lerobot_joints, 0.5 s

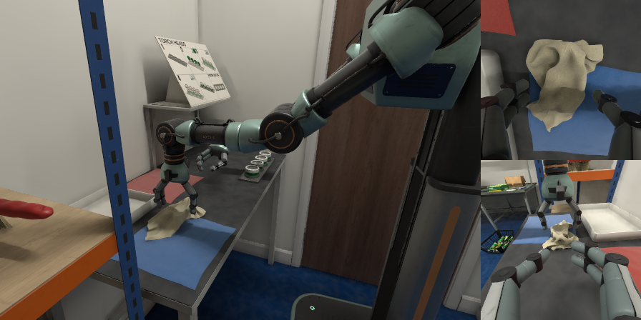R joints 35 3 38 75 -81 -15, 596 -50 863, 9 94 -34, 100 -10 0, 30, tips 0 -24 145, 12 23 146, -12 23 147. L joints 40 -9 46 -7 -86 3, 614 145 803, 1 0 -100, -100 6 -1, 94, tips 0 56 146, 12 -55 146, -12 -55 146. Torso joints 761. Base. Camera 237 770 1216, 26 -90 -34, -96 -28 3
{"right_j1.pos": 35.0, "right_j2.pos": 3.1, "right_j3.pos": 37.9, "right_j4.pos": 74.6, "right_j5.pos": -81.4, "right_j6.pos": -15.2, "right_grip.pos": 24, "right_thumb_x.pos": 0.0, "right_thumb_y.pos": -24.3, "right_thumb_z.pos": 145.2, "right_index_x.pos": 11.5, "right_index_y.pos": 22.9, "right_index_z.pos": 146.4, "right_middle_x.pos": -11.5, "right_middle_y.pos": 22.9, "right_middle_z.pos": 146.6, "left_j1.pos": 40.3, "left_j2.pos": -9.4, "left_j3.pos": 45.8, "left_j4.pos": -7.1, "left_j5.pos": -85.6, "left_j6.pos": 3.4, "left_grip.pos": 74, "left_thumb_x.pos": 0.0, "left_thumb_y.pos": 56.1, "left_thumb_z.pos": 145.7, "left_index_x.pos": 11.5, "left_index_y.pos": -54.9, "left_index_z.pos": 146.3, "left_middle_x.pos": -11.5, "left_middle_y.pos": -54.9, "left_middle_z.pos": 146.3, "t1.pos": 760.6, "forward.pos": 0.0, "left.pos": 0.0, "turn_left.pos": 0.0}

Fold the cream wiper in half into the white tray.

{"right_j1.pos": 35.0, "right_j2.pos": 3.1, "right_j3.pos": 37.9, "right_j4.pos": 74.6, "right_j5.pos": -81.4, "right_j6.pos": -15.2, "right_grip.pos": 24, "right_thumb_x.pos": 0.0, "right_thumb_y.pos": -24.4, "right_thumb_z.pos": 145.2, "right_index_x.pos": 11.5, "right_index_y.pos": 22.7, "right_index_z.pos": 145.9, "right_middle_x.pos": -11.5, "right_middle_y.pos": 23.0, "right_middle_z.pos": 146.0, "left_j1.pos": 42.4, "left_j2.pos": -8.9, "left_j3.pos": 36.8, "left_j4.pos": -6.5, "left_j5.pos": -78.9, "left_j6.pos": 4.0, "left_grip.pos": 74, "left_thumb_x.pos": 0.0, "left_thumb_y.pos": 55.8, "left_thumb_z.pos": 145.2, "left_index_x.pos": 11.5, "left_index_y.pos": -54.5, "left_index_z.pos": 146.1, "left_middle_x.pos": -11.5, "left_middle_y.pos": -54.6, "left_middle_z.pos": 146.1, "t1.pos": 760.6, "forward.pos": 0.2, "left.pos": 0.0, "turn_left.pos": 0.0}
